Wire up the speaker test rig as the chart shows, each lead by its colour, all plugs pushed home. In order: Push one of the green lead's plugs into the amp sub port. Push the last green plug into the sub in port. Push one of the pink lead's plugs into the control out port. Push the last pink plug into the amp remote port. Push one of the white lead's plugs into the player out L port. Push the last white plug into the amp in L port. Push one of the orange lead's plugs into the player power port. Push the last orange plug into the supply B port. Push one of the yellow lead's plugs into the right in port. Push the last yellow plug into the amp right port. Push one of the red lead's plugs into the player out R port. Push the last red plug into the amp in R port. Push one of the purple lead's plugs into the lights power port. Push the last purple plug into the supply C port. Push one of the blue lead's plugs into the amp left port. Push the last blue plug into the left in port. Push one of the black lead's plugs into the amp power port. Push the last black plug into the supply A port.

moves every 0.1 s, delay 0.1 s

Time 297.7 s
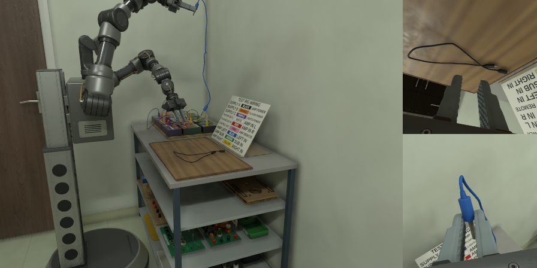C514 R498436621594534495495499400014e409452583 L478576631540581457577496563022e419495709

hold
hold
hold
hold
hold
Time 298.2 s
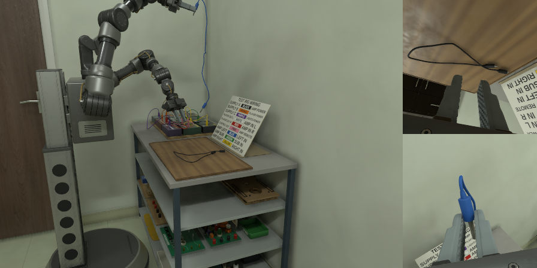C514 R498436621594534495495499400014e409452583 L478576631540581457577496563022e419495709

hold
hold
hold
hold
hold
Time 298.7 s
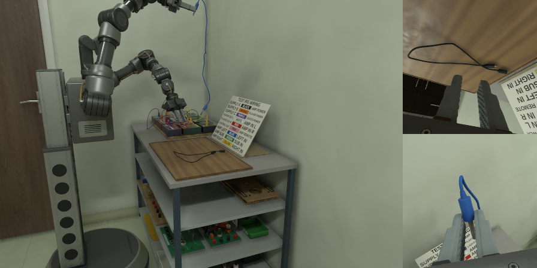C514 R498436621594534495495499400014e409452583 L478576631540581457577496563022e419495709

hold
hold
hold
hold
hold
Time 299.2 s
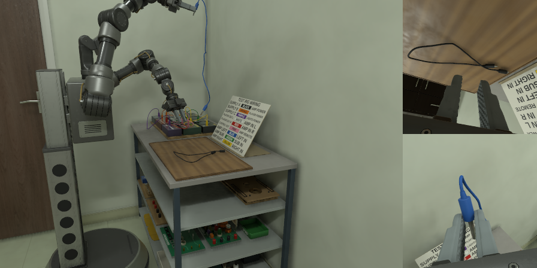C514 R498436621594534495495499400014e409452583 L478576631540581457577496563022e419495709

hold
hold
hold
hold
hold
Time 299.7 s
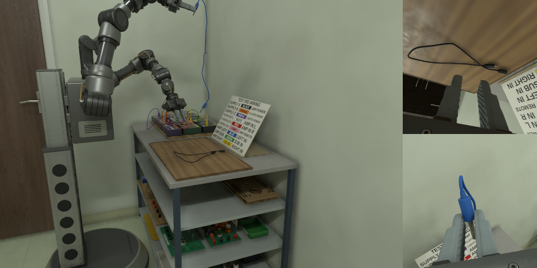C514 R498436621594534495495499400014e409452583 L478576631540581457577496563022e419495709

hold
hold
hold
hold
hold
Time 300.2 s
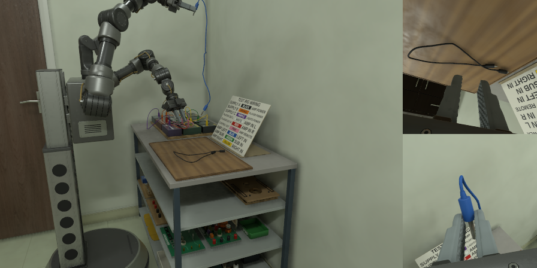C514 R498436621594534495495499400014e409452583 L478576631540581457577496563022e419495709

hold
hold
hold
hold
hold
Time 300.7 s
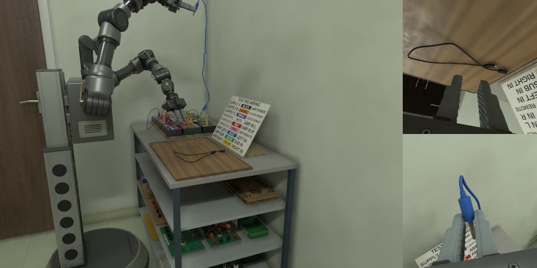C514 R498436621594534495495499400014e409452583 L478576631540581457577496563022e419495709

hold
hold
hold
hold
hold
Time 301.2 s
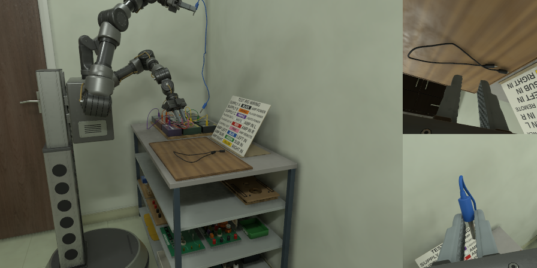C514 R498436621594534495495499400014e409452583 L478576631540581457577496563022e419495709

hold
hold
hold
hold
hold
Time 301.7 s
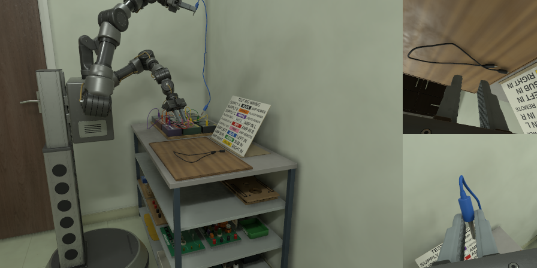C514 R498436621594534495495499400014e409452583 L478576631540581457577496563022e419495709

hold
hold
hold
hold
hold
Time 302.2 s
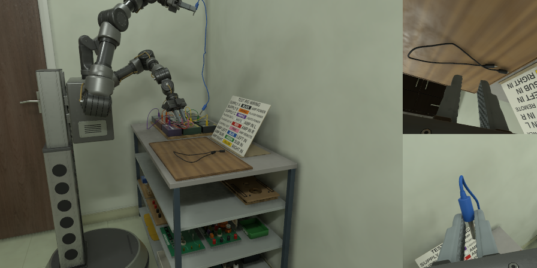C514 R498436621594534495495499400014e409452583 L478576631540581457577496563022e419495709

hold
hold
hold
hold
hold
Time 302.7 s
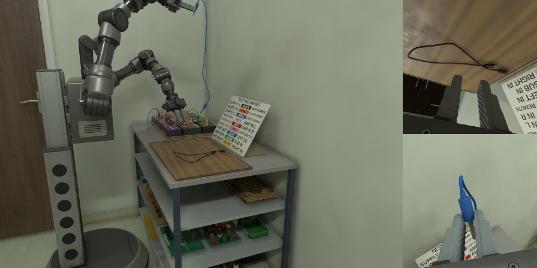C514 R498436621594534495495499400014e409452583 L478576631540581457577496563022e419495709

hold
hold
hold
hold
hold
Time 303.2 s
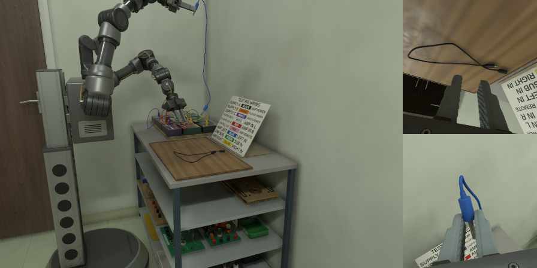C514 R498436621594534495495499400014e409452583 L478576631540581457577496563022e419495709

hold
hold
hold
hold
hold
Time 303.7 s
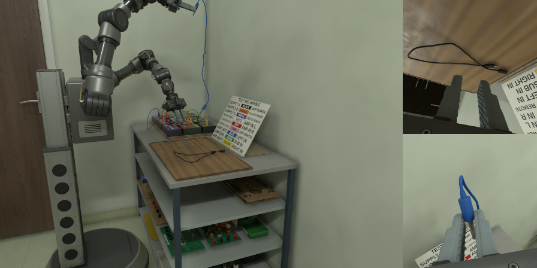C514 R498436621594534495495499400014e409452583 L478576631540581457577496563022e419495709

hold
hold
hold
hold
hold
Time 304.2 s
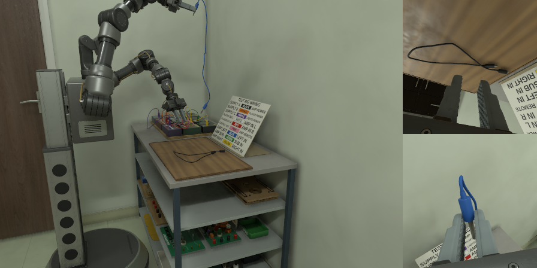C514 R498436621594534495495499400014e409452583 L478576631540581457577496563022e419495709

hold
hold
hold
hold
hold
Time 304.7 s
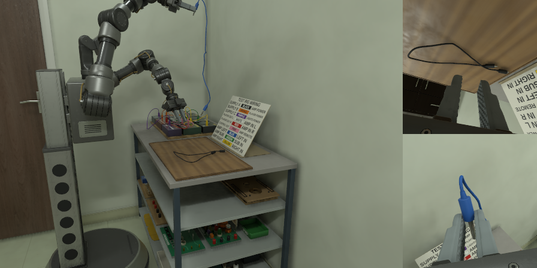C514 R498436621594534495495499400014e409452583 L478576631540581457577496563022e419495709

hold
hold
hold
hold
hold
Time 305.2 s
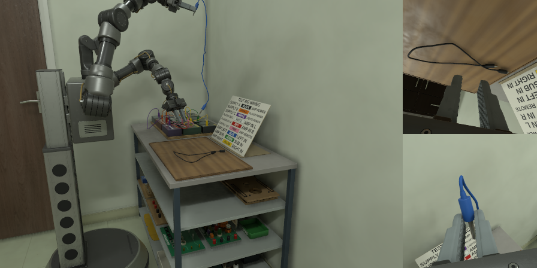C514 R498436621594534495495499400014e409452583 L478576631540581457577496563022e419495709

L494492518492495505503
R500501500500499501500 L487485536483489510505e469511551
R497507503500491502500 L484482547478486512500e459516559
R492513504499483504500e505478440 L483483547478486513504
R488515499500479505500e513481431 L484483545479487514500
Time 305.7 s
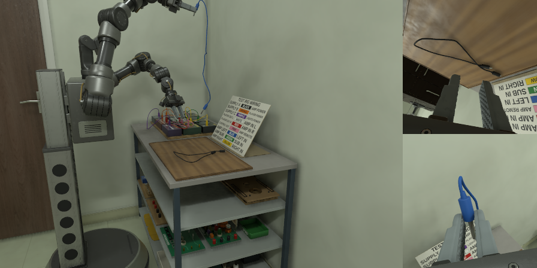C514 R498438622594535499500499400014e409450578 L474571643538575446568517571027e408498725

R489515495500478505500e518488436 L486484543480487515500
R490516498499478505500 L488487546480488516500
R489518503499478506500 L488489549479490517500
R487519505498478506500 L488489550479491518500
R486521502498478506500 L489489549480491518500
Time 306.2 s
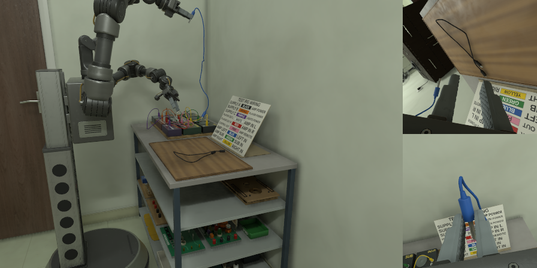C514 R492446621584543533537499407014e418445547 L466563667535560428542559569028e384511746

R486523499497479506500e530511460 L489489547480491518500e468519516
R486525498497479506500e532514465 L490490543482491517500
R485528500496479506500e533517468 L494494529488494511500
R484530501495479505500e534519474 L498498511
R484530500494479505500
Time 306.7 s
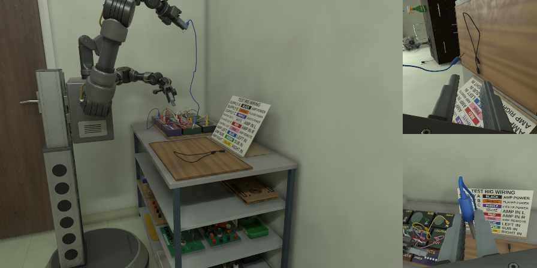C514 R484458622562553558569499428014e433450527 L459558689533544416512586549028e368520753

R484531498494479505500
R483531499495479505500
R483529500495480505500
R489519500497487504500
hold
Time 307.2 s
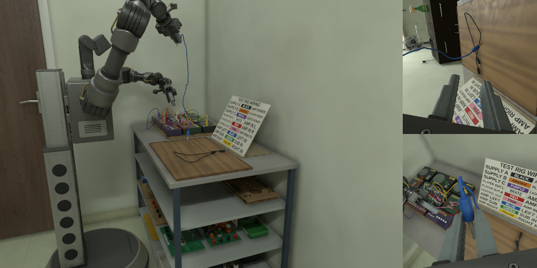C514 R475474622534563570591499458014e447460517 L459558689532543416512586549028e368520753

hold
hold
hold
hold
L501500499
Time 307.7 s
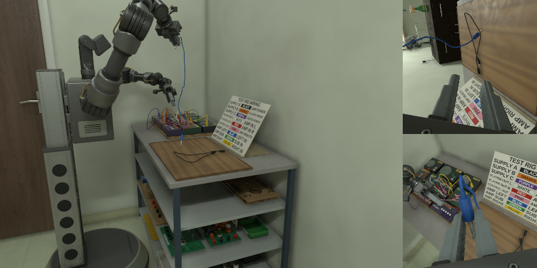C514 R474476622529564571592500462014e449461516 L459558689532543416512586549028e368520753

hold
hold
hold
hold
hold
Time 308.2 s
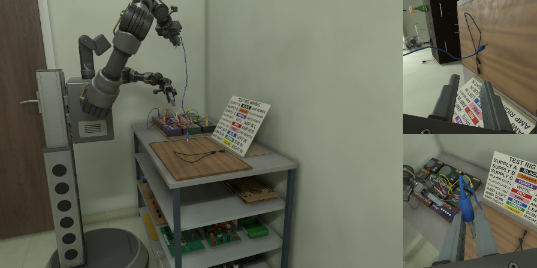C514 R474476622529564571592501462014e449461516 L460558689532543416512586549028e369520753

hold
hold
hold
hold
hold
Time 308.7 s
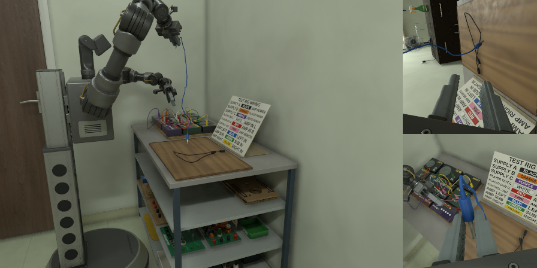C514 R474476622529564571592501462014e449461516 L460558689532543416512586549028e369520753

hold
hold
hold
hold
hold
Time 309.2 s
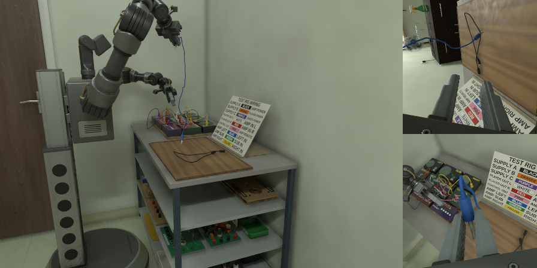C514 R474476622529564571592501462014e449461516 L460558689532543416512586549028e369520753

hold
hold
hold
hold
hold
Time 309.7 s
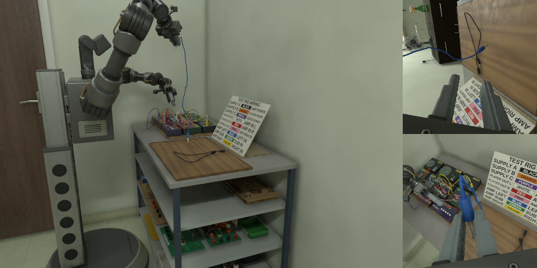C514 R474476622529564571592501462014e449461516 L460558689532543416512586549028e369520753

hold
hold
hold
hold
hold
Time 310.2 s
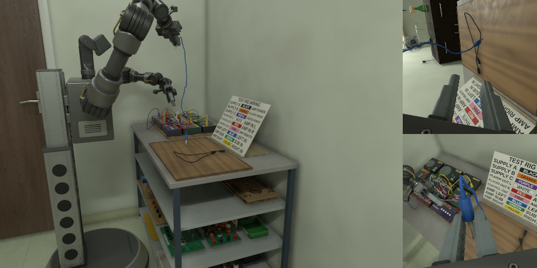C514 R474476622529564571592501462014e449461516 L460558689532543416512586549028e369520753

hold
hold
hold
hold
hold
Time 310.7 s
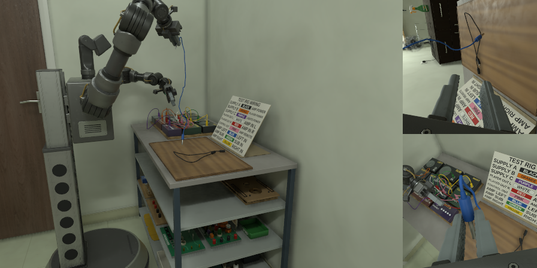C514 R474476622529564571592501462014e449461516 L460558689532543416512586549028e369520753

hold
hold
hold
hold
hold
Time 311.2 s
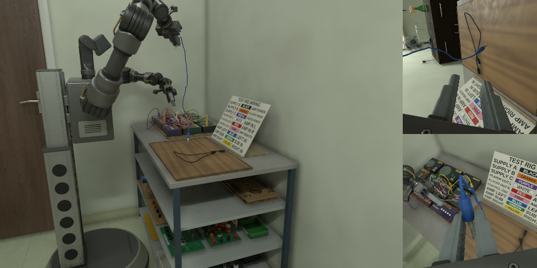C514 R474476622529564571592501462014e449461516 L460558689532543416512586549028e369520753

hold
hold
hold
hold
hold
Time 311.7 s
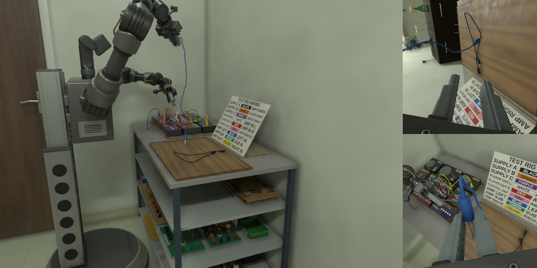C514 R474476622529564571592501462014e449461516 L460558689532543416512586549028e369520753

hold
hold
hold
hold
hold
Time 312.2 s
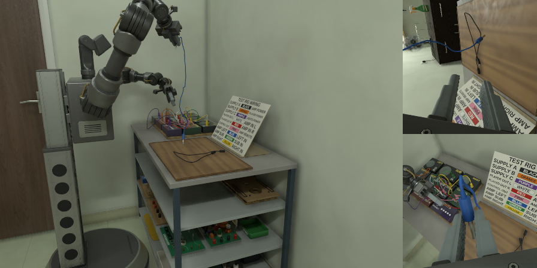C514 R474476622529564571592501462014e449461516 L460558689532543416512586549028e369520753

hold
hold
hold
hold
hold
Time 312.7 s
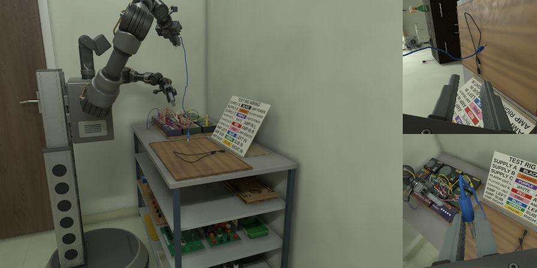C514 R474476622529564571592501462014e449461516 L460558689532543416512586549028e369520753

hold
R501512508498499500500 L499489482
R502524515496498501500 L499481464500500501500
R503531518495497502500 L503488457
R503531518496496502500 L507501460
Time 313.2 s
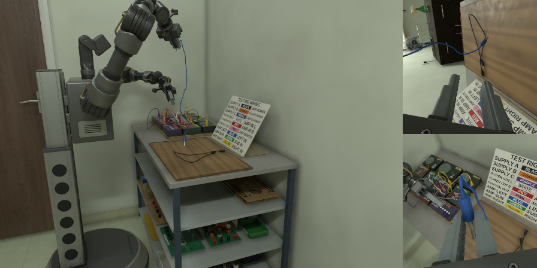C514 R474481625528566570593500463014e451462519 L460554682532543416511587549028e370519753

R503531518496496502500 L510511462
R502530518496497501500 L510514467e524503492
R501532518495497501500 L506510479e516501494
R501534518495497501500
R500537519495497502500
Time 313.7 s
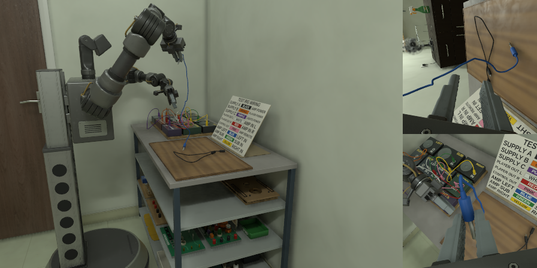C514 R476497634522572565595499469014e458465528 L465558664532544416511587549028e382520749

R500540520495497502500e512508522
R500542519495498502500
R500543518495498501500
R499543517495498501500
R498543517495498502500
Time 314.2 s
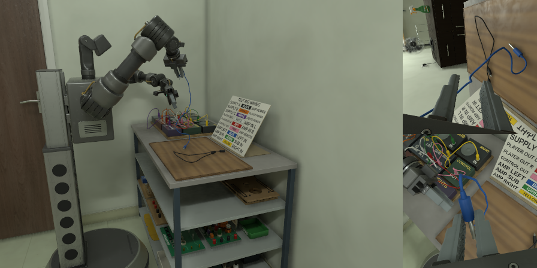C514 R475518644517579559596499473014e464469540 L464558665532543416511587549028e382520749

R496543515496498502500
R493544513496498501500
R490544509496498501500e509512521
R487544507496499501500 L500500499
R485543506496499501500
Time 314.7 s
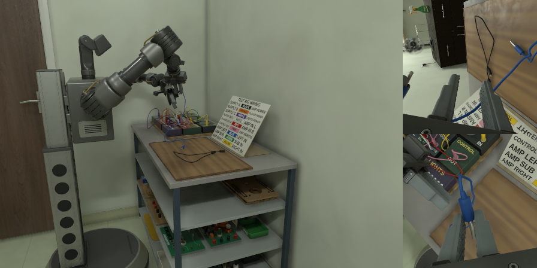C514 R472542651513584552597499477014e470477553 L464558665532543416511587549028e382520749

R485543506496499501500
R491538510
R498530514
R501517511
R500506504500500500500
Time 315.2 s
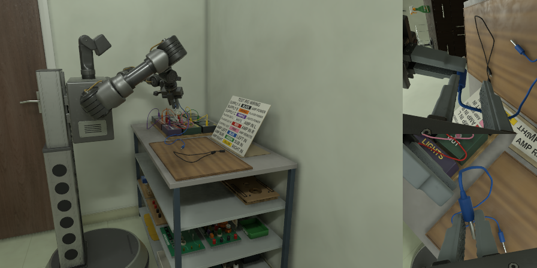C514 R467562656511587548597499478014e474485565 L464558664532543416511587549028e382520749

hold
hold
hold
hold
hold
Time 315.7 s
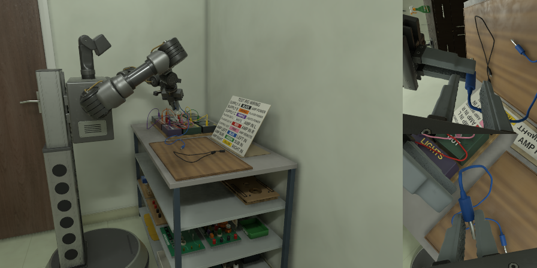C514 R467564657511587548597499478014e474486566 L464558664532543416511587549028e382520749

R501499499503500500500 L505503494
R501499498505500499500 L510505488
R500500498504500499500 L511506487
L508504491
hold
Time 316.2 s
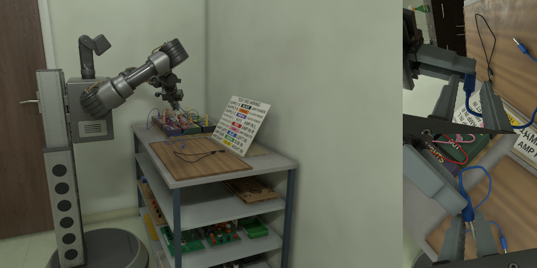C514 R467563657512584552597500478014e476488564 L468560661532544416511587549028e386521748

hold
hold
L500500499500500499491
R501500499
hold
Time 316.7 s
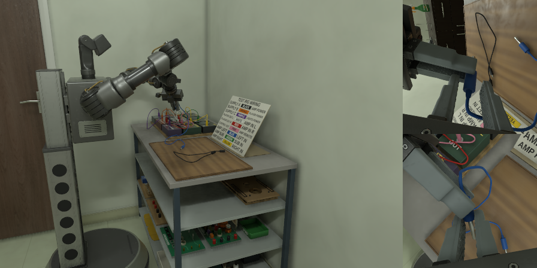C514 R467563657512584552597500478014e476488564 L469560660532543416511587549028e387521747

hold
L500500500500500500481
L500500500
hold
hold
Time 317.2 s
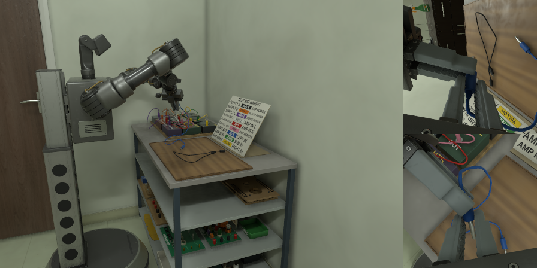C514 R467563657512584552597500478014e476488564 L469560660532543416512587549014e387521747

hold
hold
R500500500501499500514
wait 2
R499499499500500500500
hold
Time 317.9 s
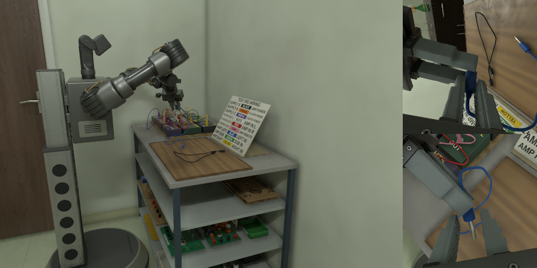C514 R467563657512584553598500478028e476488563 L469561660532543416512586549014e387521747

R500500500
R500495494499500500500 L501496506
R498486484497500501500 L505489518
R501498475492500502500e495489489 L505487521
R507531473484500504500e500503506 L502492511
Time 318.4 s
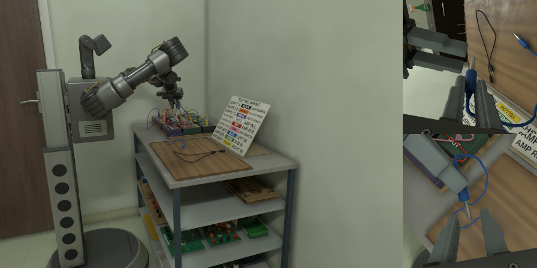C514 R467560653511586550598500478028e475486561 L470558665532543416511587549014e386520748

R513558473478500506497e506518523 L501498503
R516568473475500507500e508526531
R516567472475500507500e506528534
R514565472476500506500
R510548478482500504500
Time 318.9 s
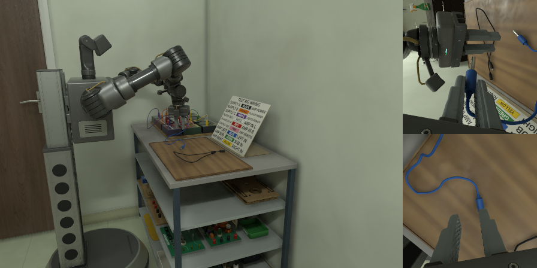C514 R474591638502599512598501478025e477494571 L470557667532543416511587549014e385520748

R505524488490501502500
hold
hold
hold
R500500500
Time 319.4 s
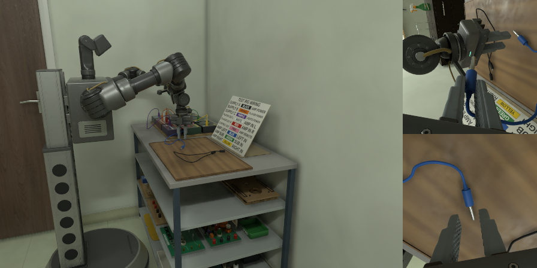C514 R476600634500600499597500478025e478501579 L470557667532543416512587549014e385520748

R500503500
R499514499
R498525498501500499500
R499528498
R500523498
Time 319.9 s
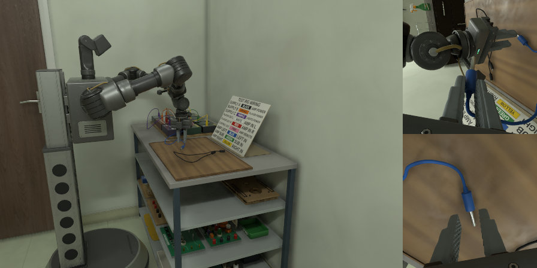C514 R476607633500600500597500478025e479505580 L470557667532543416512587549014e385520748

R500517500
R499513500
hold
R500502499
hold
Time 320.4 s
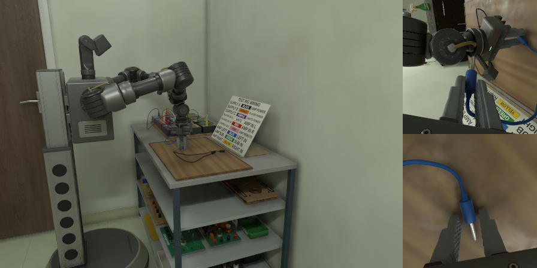C514 R476614633501600500597500478025e480511581 L470557667532543416512587549014e385520748

R500500500500500500495
hold
hold
hold
R500500499500500500480
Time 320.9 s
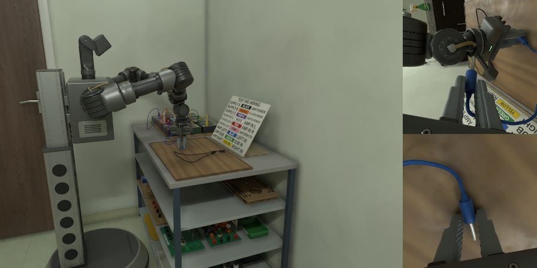C514 R476614633501600500597499478020e480511581 L470557667532543416512587549014e385520748

hold
hold
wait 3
R499479501 L501502526510502497500e493481499
R498458505501500500500 L502504553521503493500
R494446518505500498500 L502503567527504490500
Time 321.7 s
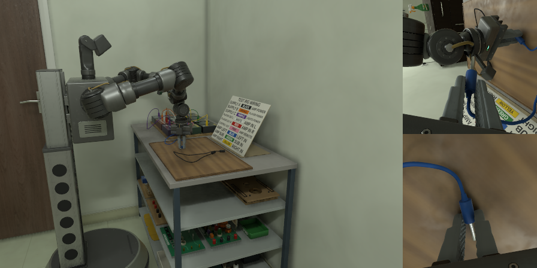C514 R476611633500600500597500478013e480509580 L470558670532547418513584553014e384517748

R488446530509500497500e486467498 L502504567528504491500
R486448539512500497500e485469501 L503504568528504491500
R485450544514500497500 L504503569528504491500
R482453547514500497500 L504503569528504491500e495481494
R478458548514500497500 L504502568527503491500e496492497
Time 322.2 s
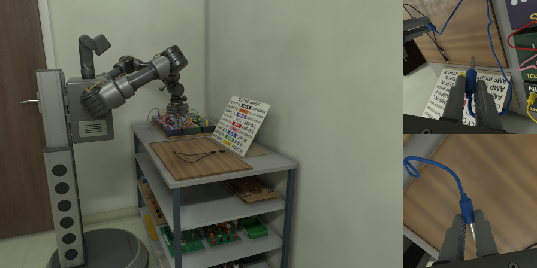C514 R470584649505598517597499477013e473493579 L470559705537575445529547583014e378501745

R471469551514500497500 L504502568525502492500e496498500
R468479555515499496500 L504502569523499493500e496501502
R478480558515499496500 L504501568518494495500e497504503
R492476556514500497500 L503501569513489497500
R500482536509500498500 L503501568507484499500
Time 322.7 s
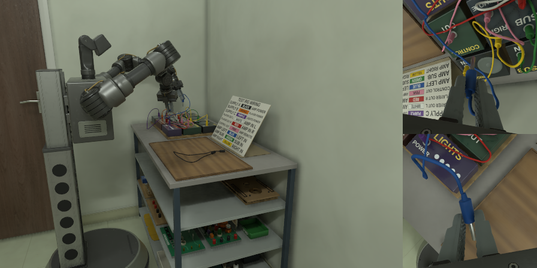C514 R456568676509591541598500478013e464488589 L471560740546586478532507594014e376500745

R502493514504500499500 L504504565503481500500e508511502
L503515555501478500500
L502528543501477500500
R500501499 L501540527501479500500
L500547513500482500500
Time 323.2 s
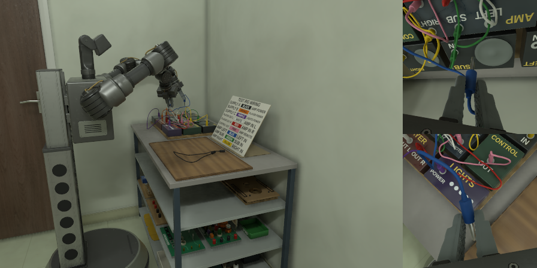C514 R456563685511587548598500478013e462489593 L471566771550587500499501600014e378506747

L500549504500487499500
L500544501500492499500e499521506
L500526499500496500500
L499509499
hold
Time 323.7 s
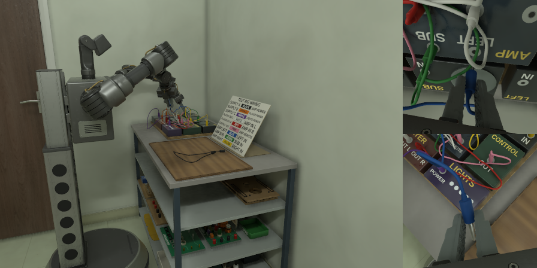C514 R456564685511587548598500478013e462489593 L471588774549587510478501598014e378517750

hold
L500503500501500500500
L500507501502500499500
L499510500
L499511500
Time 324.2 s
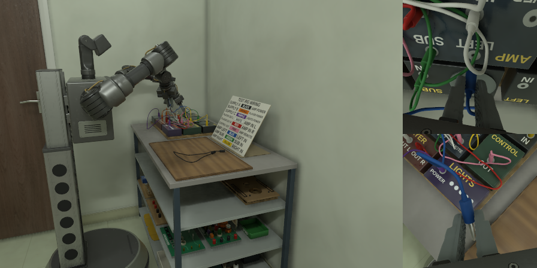C514 R456564685511587548598500478013e462489593 L471590774549586511478499598014e378518750

L499515500
L500518500
L500521500
L500522500
L500522501
